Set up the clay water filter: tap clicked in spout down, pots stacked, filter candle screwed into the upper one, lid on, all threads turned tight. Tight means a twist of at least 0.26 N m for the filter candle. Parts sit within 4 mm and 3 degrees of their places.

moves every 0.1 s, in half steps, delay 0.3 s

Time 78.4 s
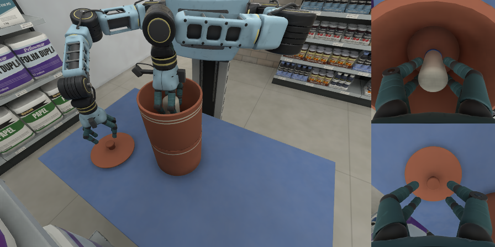C546 R413623357500600500592500539051t519466631i519534631m481534631r481466631e403546430 L484582347500600500513500599036t520526630i519473630m481474630r481527630e559537361

L502500502500384502500
L502498502500418500500
L502498502500454500500
L502498502500484500500
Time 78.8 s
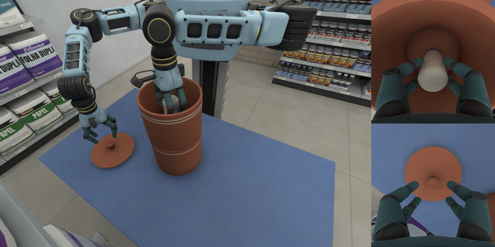C546 R413623357500600500592500539051t519466631i519534631m481534631r481466631e403546431 L484582347500600499445500584036t520525630i519473630m481474630r481527630e559536362

hold
hold
L504500502500504500500t498497502i500504501m500499501r500496501
L504500502500508500500
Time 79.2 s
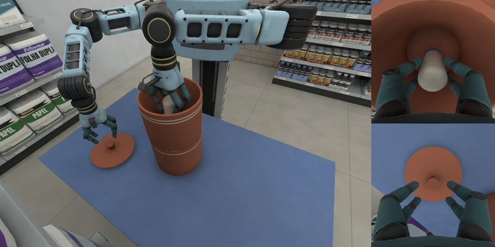C546 R413623357500600500592500539051t519466631i519534631m481534631r481466631e403546431 L484582347500600500419500559036t520525630i519473630m481474630r481527630e559535362

L502500502500514500500t499497501
L502500502500518500500t500499500i500501500r500499500
L504500502500526500500t500487495i500520493m500520494r500481493
L504500502500532500500t500476489i500537482m500537483r500464482
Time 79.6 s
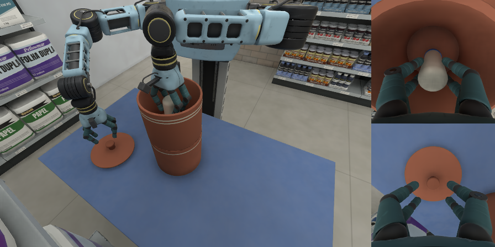C546 R413623357500600500592500539051t519466631i519534631m481534631r481466631e403546431 L484582347500600500420500560033t519524632i519475631m481473631r481525631e559535362

L504498502500536500500t500473486i500542476m500541478r500459476
L504498502500538500500t499475488i500539478m500538480r500461478
L504498502500542500500t499480492i500533483m500532485r500467484
L504500502500546502500
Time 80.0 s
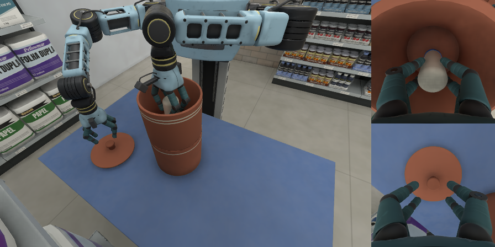C546 R413623357500600500592500539051t519466631i519534631m481534631r481466631e403546431 L484582347500600500430500572025t519520630i519478631m481477630r481522630e559535362

L504502502500550502500
L504504502500556502500
L504506502500562500500
L502506500500566500500t499477489i500537479m500536481r500463479
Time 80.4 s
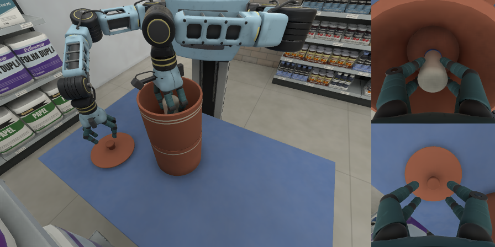C546 R413623357500600500592500539051t519466631i519534631m481534631r481466631e403546431 L484582347500600500447500585025t520519630i519478631m481477630r481522630e559536362

L502508500500568500500t499474487i500541475m500540477r500459475
L504510500500570500500t499472485i500544471m500543473r500456471
L502512500500570500500
L502512500500570500500
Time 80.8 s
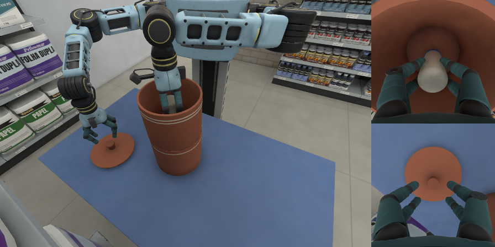C546 R413623357500600500592500539051t519466631i519534631m481534631r481466631e403546431 L484582347500600500483500599025t520519629i519479630m481477630r481522630e559537361

L502512500500570500500
L502512500500570500500
L502512500500570498500
L502512500500572498500
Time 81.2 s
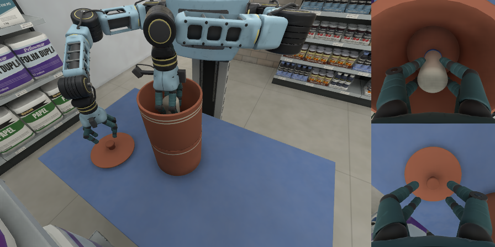C546 R413623357500600500592500539051t519466631i519534631m481534631r481466631e403546430 L484582348500600499519501598024t520519629i519479630m481477630r481521630e559538361

L502512500502572498500
L502512500502572500500
L502512500502570500500
L502512500500570500500
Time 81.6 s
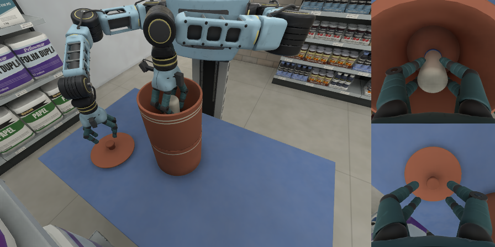C546 R413623357500600500592500539051t519466631i519534631m481534631r481466631e404546430 L484582348500600499561501580024t520519629i519479630m481477630r481521630e559538361

L502512500500570500500
L502512500500566498500
L500512500500548498500t498473487i501544471m501543474
L502500500500492500500
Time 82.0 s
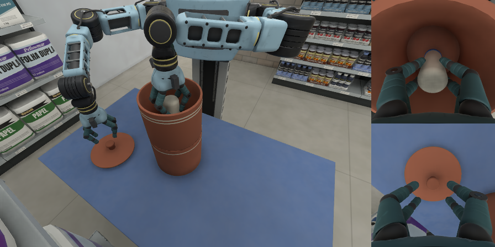C546 R413623357500600500592500539051t519466631i519534631m481534631r481466631e404546430 L484582348499600499585501553024t520519629i519479630m481477630r481521630e559539361

hold
hold
hold
hold
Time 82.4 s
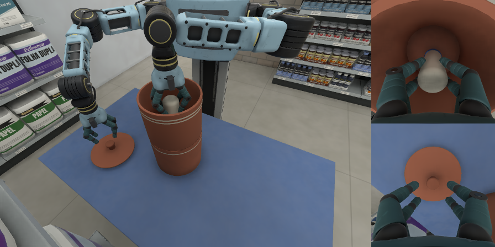C546 R413623357500600500592500539051t519466631i519534631m481534631r481466631e404546430 L484582348499600499594501533024t520519629i519479630m481477630r481521630e559539361

L502502500
L502510500500500500500
L502518500500502500500
L502522500500508500500
L502524500500514500500
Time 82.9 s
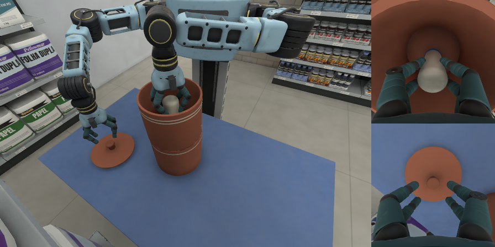C546 R413623357500600500592500539051t519466631i519534631m481534631r481466631e403546430 L484582347499600499592501538024t519519629i519479630m481477630r481521630e559539361

L502522500500520500500t499472485i500543472m500543473r500457472
L502520500500522500500
L502520500500522498500
L502518500500520498500
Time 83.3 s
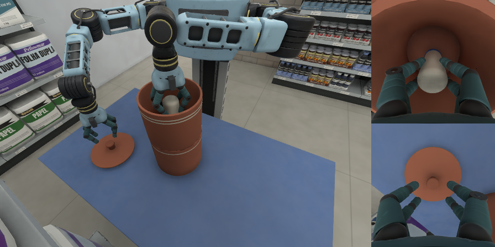C546 R413622358500600500592500539051t519466631i519534631m481534631r481466631e403546430 L484583348499600499594501533024t520519629i519479630m481477630r481521630e559540361

hold
hold
hold
hold
